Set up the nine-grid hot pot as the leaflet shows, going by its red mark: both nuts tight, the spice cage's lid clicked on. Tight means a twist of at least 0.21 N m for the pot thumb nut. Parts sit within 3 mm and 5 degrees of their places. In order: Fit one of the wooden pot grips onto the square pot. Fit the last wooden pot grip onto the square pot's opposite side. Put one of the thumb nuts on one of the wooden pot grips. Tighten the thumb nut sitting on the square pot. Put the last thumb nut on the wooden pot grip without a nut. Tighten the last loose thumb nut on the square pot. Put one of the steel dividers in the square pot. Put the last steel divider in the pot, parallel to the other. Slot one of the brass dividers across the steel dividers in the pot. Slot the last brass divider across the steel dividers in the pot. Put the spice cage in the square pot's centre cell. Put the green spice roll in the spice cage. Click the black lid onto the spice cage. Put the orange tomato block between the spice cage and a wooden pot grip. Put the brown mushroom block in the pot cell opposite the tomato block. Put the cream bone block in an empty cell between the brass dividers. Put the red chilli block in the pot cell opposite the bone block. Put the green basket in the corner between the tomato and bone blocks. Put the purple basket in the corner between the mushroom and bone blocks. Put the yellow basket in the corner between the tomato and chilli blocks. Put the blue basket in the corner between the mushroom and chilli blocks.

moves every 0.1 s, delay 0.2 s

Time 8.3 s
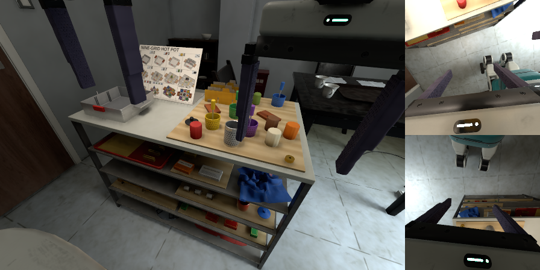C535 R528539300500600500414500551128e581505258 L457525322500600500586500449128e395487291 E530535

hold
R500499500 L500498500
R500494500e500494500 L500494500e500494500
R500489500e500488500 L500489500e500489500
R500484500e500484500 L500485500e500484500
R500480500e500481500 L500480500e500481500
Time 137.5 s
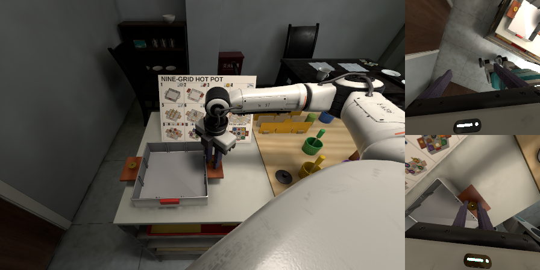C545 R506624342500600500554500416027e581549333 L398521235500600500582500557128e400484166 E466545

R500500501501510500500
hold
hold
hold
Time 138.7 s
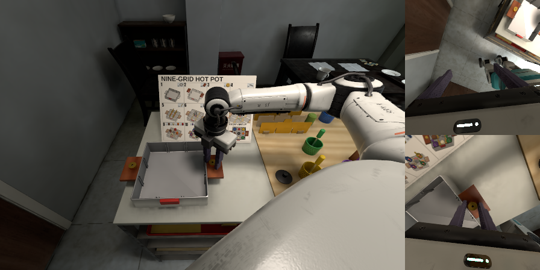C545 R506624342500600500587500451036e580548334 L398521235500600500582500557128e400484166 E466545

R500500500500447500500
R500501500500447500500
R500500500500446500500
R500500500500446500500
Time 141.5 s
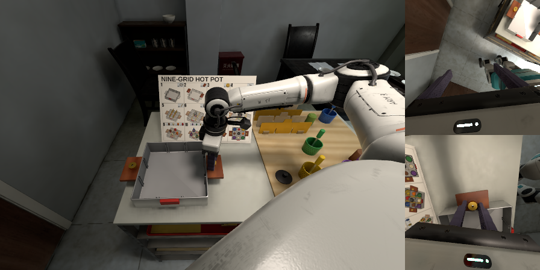C545 R506625342500600501475501403036e579542335 L398521235500600500582500557128e400484166 E466545

hold
hold
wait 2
R500500500500524500500
R500500500500547500500
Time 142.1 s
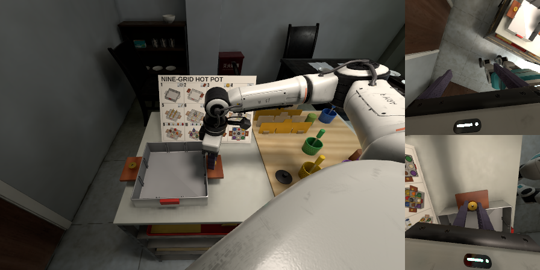C545 R506625342500600500475500403026e579542335 L398521235500600500582500557128e400484166 E466545

R500500500500553500500
R500500500500553500500
R500500500500554500500
R500500500500554500500
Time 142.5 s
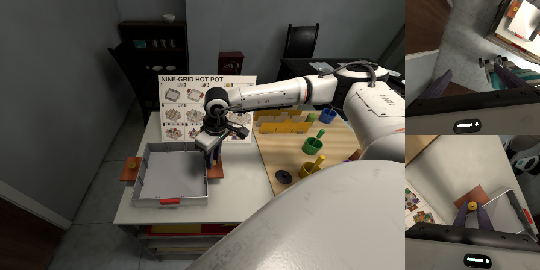C545 R506625342500600500421500439026e580544335 L398521235500600500582500557128e400484166 E466545

R500500500500554501500e500498500
R500500500500554501500
R499500500500554501500
R499500500500554501500
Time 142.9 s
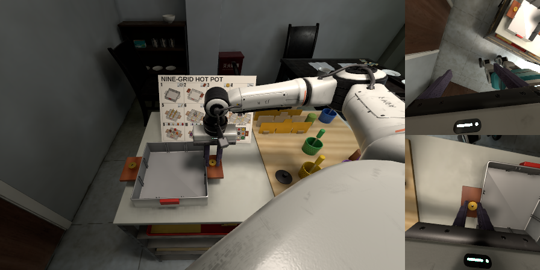C545 R506624342500600500402500518026e580543335 L398521235500600500582500557128e400484166 E466545

R499500500500554501500
R499500500500554501500
R499500500500554501500
R499500500501554501500e502501499
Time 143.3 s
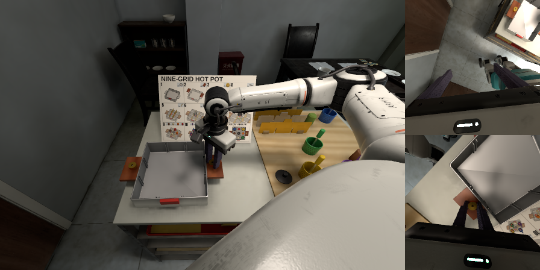C545 R506624342500600500447500585026e580545334 L398521235500600500582500557128e400484166 E466545

R499500500501554501500
R499500500500553501500
R499500501500553501500
R498500501500554501500e500500500
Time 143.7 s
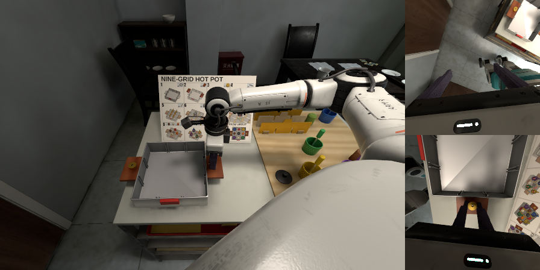C545 R506625342500600500528500596026e580546334 L398521235500600500582500557128e400484166 E466545

R498500501501554501500
R499500501501554501500
R499500501500554501500
R499500501500554501500
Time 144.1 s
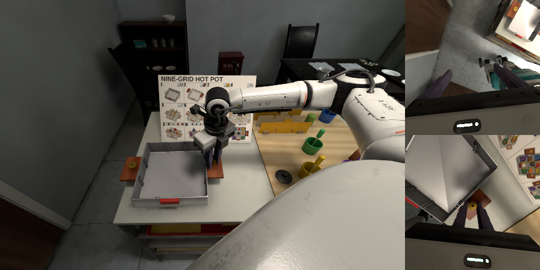C545 R506625342500600501590500544026e580547334 L398521235500600500582500557128e400484166 E466545

R499500501500554501500e499500500
R499500501500554501500
R499500501500554500500
R499500501501554500500
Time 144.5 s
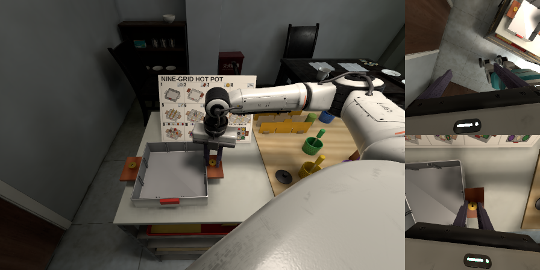C545 R506625342500600500593500463026e580548334 L398521235500600500582500557128e400484166 E466545

R499500501501554500500
R500500501500550501514
R500500501500531501510
hold
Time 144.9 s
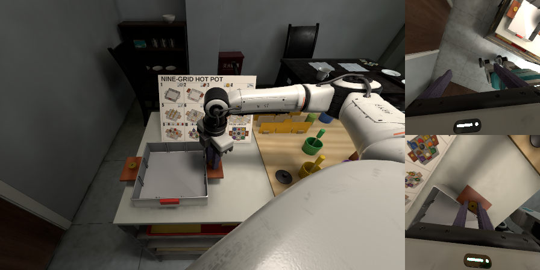C545 R506625342500600500536500407026e580550333 L398521235500600500582500557128e400484166 E466545

hold
hold
hold
R500500500500496500500
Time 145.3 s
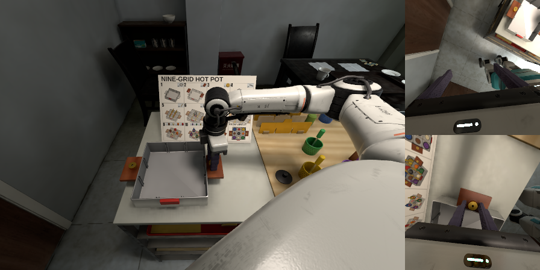C545 R506625342500600500519500402036e581550333 L398521235500600500582500557128e400484166 E466545

R500500500500477500500e499496501
R500500500500457499500
R500500500501448500500
R500500499500446500500
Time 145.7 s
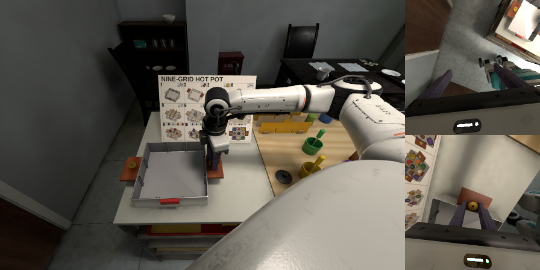C545 R506625342500600501543501409036e580549334 L398521235500600500582500557128e400484166 E466545

R501500500500446500500
R500500500500446500500e499495501
R500500500501446500500
R499500500501446500500
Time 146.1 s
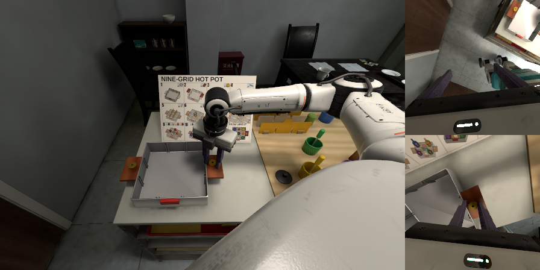C545 R506625342500600500595501470036e580548334 L398521235500600500582500557128e400484166 E466545

R500500500500446499500
R500500500500446499500
R500500500500446500500
R500500500500446500500e500494501
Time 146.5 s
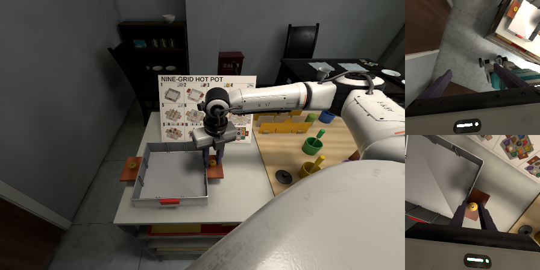C545 R506625342500600501586500551036e580547334 L398521235500600500582500557128e400484166 E466545

R500500500500447500500
R500500500500447500500
R500500500500446500500
R500500500500446500500
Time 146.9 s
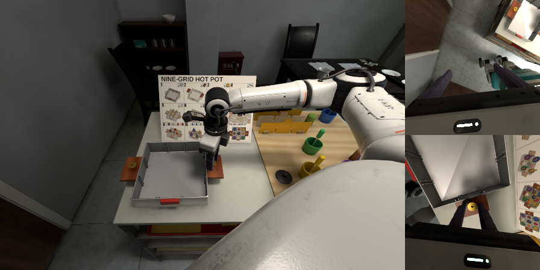C545 R506625342499600501520500598036e580546334 L398521235500600500582500557128e400484166 E466545

R500500500500446499500
R500500500500446499500
R500500500500446500500e499495501
R500500500500446500500
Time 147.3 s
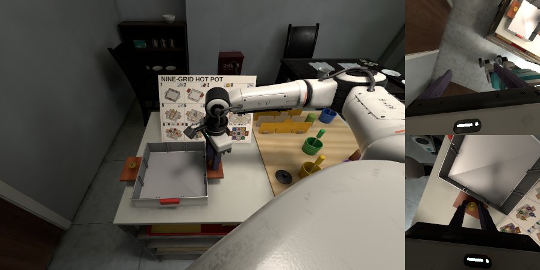C545 R506625342500600500450500586036e580545334 L398521235500600500582500557128e400484166 E466545

R501500500500446500500
R500500500500447499500
R500500500500447499500
R500500500500446500500
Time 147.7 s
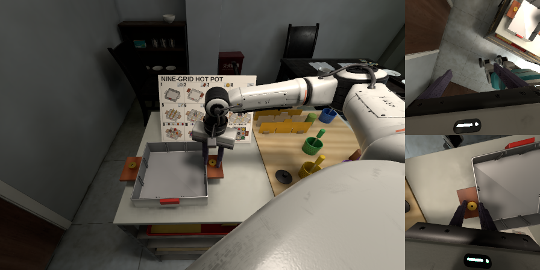C545 R506625342500600500401500510036e580544335 L398521235500600500582500557128e400484166 E466545

R501500500500446500500e501496500
R501500500500446500500
R499500500501446500500
R500500500501450500500
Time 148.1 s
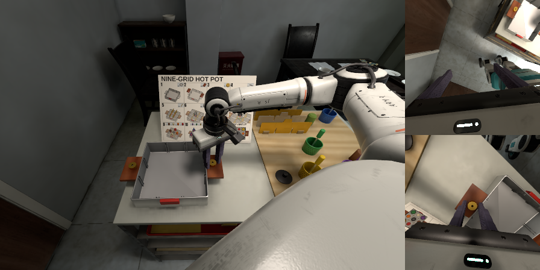C545 R506625342500600500425500433036e580543335 L398521235500600500582500557128e400484166 E466545

R500500500500469499500
hold
R500500500500499500500
R500500500500500500481
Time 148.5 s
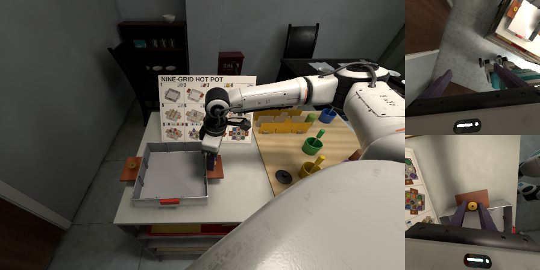C545 R506625342500600500475501403036e579543335 L398521235500600500582500557128e400484166 E466545

hold
hold
hold
hold
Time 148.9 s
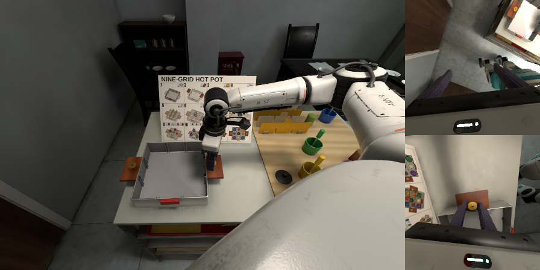C545 R506625342501600500475501403027e579543335 L398521235500600500582500557128e400484166 E466545

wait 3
R500500501500523500500
R500500501500547501500e500498500
R500500501501554501500
R500500501501553500500
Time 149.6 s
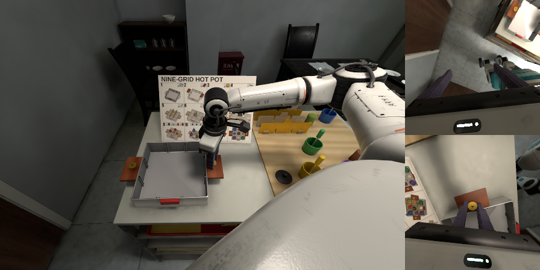C545 R506625342501600500452500412026e579543335 L398521235500600500582500557128e400484166 E466545

R500500501500553500500
R500500501501554500500
R500500501501554500500
R500500501500554500500
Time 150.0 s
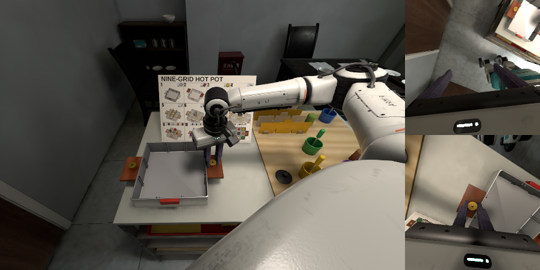C545 R506625342501600501401501487026e579544335 L398521235500600500582500557128e400484166 E466545

R500500501500554500500e500500500
R500500500501554500500
R500500500501554500500
R500500500501554501500
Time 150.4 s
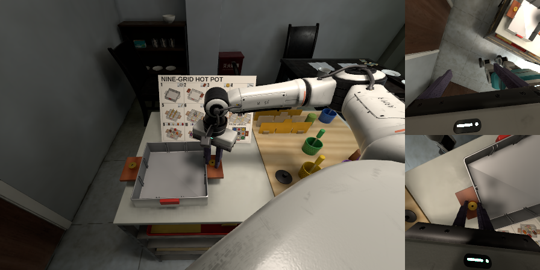C545 R506625342501600500424500564026e580545335 L398521235500600500582500557128e400484166 E466545

R500500500501554501500
R500500500500554501500e500499500
R500500500501554501500
R500500500501554500500
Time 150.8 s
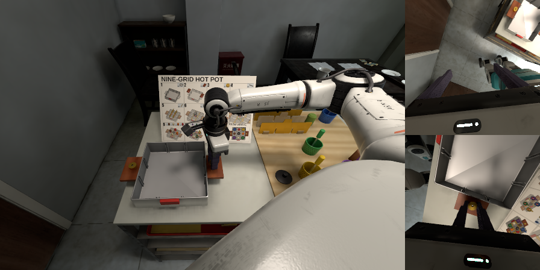C545 R507625342501600500496500600026e580545334 L398521235500600500582500557128e400484166 E466545

R500500500501554500500
R500500500501554500500
R499500500501554500500
R499500500501554500500
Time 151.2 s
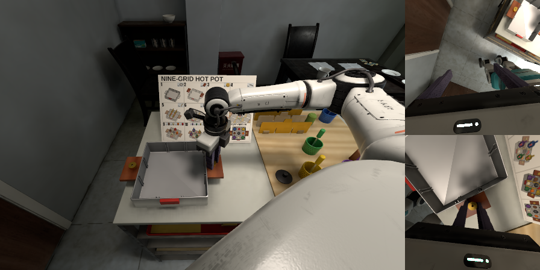C545 R506625342501600500572500570026e580547334 L398521235500600500582500557128e400484166 E466545

R499500501501553500500e500500500
R499500501501553500500
R499500501501554500500
R499500501501554500500
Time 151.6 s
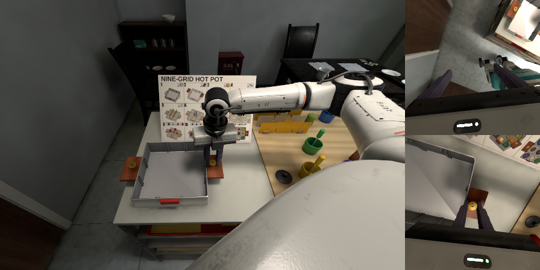C545 R506625342500600500600500505026e580548334 L398521235500600500582500557128e400484166 E466545

R499500501500554500500
R500500501500554500500e500500500
R500500501501554500500
R500500501501550500514
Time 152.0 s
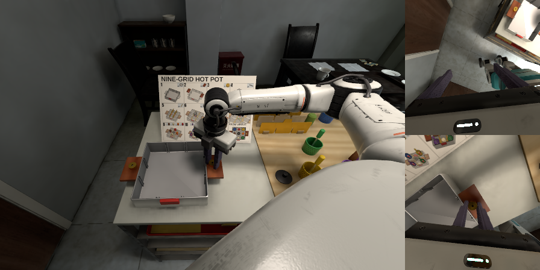C545 R506625342500600500563500422026e580549334 L398521235500600500582500557128e400484166 E466545

R500500501500531500510
hold
hold
R500500500500496500500
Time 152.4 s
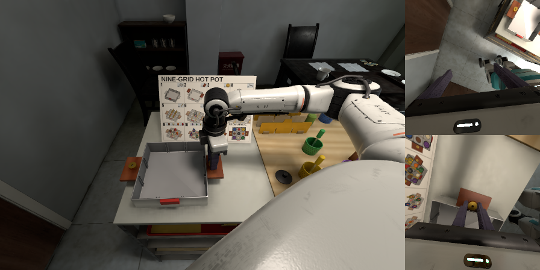C545 R506625342501600500519500402036e580550333 L398521235500600500582500557128e400484166 E466545

R500500499500477500500
R500500499500457500500
R500500500500448500500
R500500500500446500500e501494501
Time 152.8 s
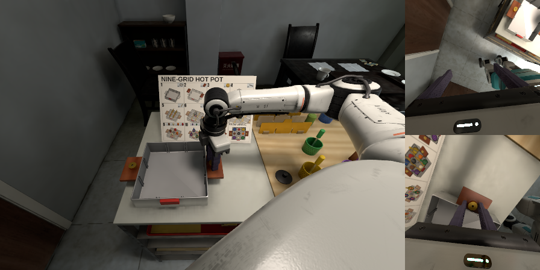C545 R506625342500600500551500414036e580550333 L398521235500600500582500557128e400484166 E466545

R500501500500446500500
R500500500500447500500
R500500500500447500500
R500500500500446500500
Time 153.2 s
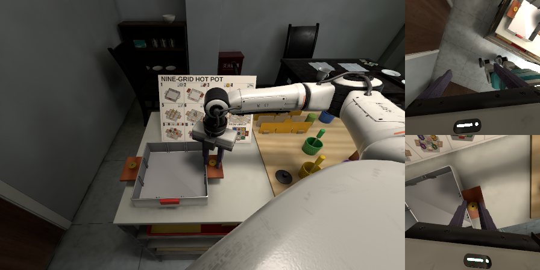C545 R506625342500600500598500480036e580548334 L398521235500600500582500557128e400484166 E466545

R500500500500446500500
R500500500500446499500e500496501
R500500500500446499500
R500500500499447500500
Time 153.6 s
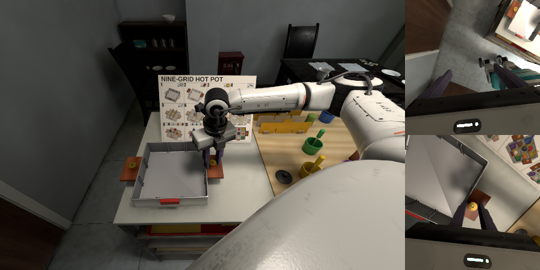C545 R506625342501600501581499559036e580547334 L398521235500600500582500557128e400484166 E466545

R500500500499447500500
R501500501500446500500
R500500500500446500500e499495501
R500500500500447500500
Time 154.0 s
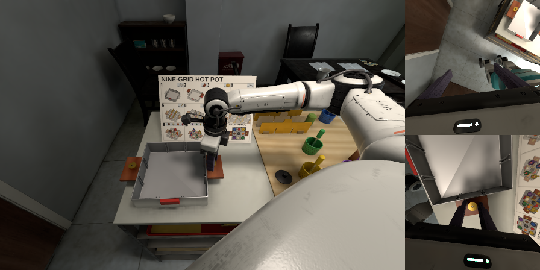C545 R506625342500600500510500599036e580547334 L398521235500600500582500557128e400484166 E466545

R500500500500447500500
R500500500500446499500
R500499500500446499500
R500500500500447500500
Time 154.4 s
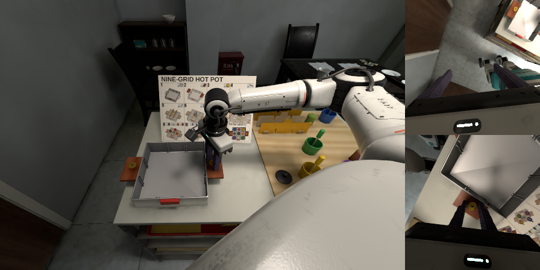C545 R506625342501600501434500575036e579545334 L398521235500600500582500557128e400484166 E466545

R500500500499447500500e499494501
R500500500499446499500
R500500500500446500500
R500500500500447500500
